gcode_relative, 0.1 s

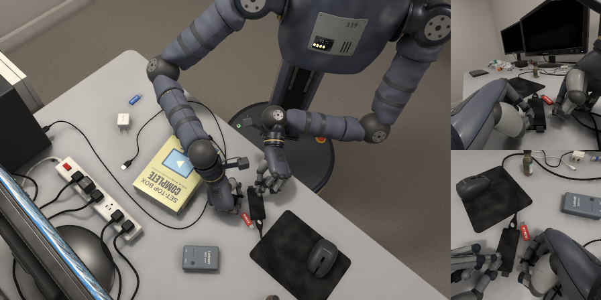R 470 -171 11, -39 48 -79, 92 10 -39, 0, tips 17 34 108, 19 54 108, 7 44 65, -10 42 58, -21 41 53. L 453 -116 25, 64 -25 -72, -72 -52 -46, 0, tips 19 -38 119, 18 -47 124, 7 -43 71, -10 -41 63, -21 -39 57. Base. Camera 880 -230 1028, -48 0 -88, -14 99 7

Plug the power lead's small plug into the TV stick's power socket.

T1 G91 G1 X0.0 Y0.0 Z0.0 A0.0 B0.0 C0.0 S0.0
T2 G91 G1 X-0.1 Y-0.1 Z3.0
T2 M100 (thumb) -1.1 2.8 0.1
T2 M100 (index) -0.5 -1.2 -0.3
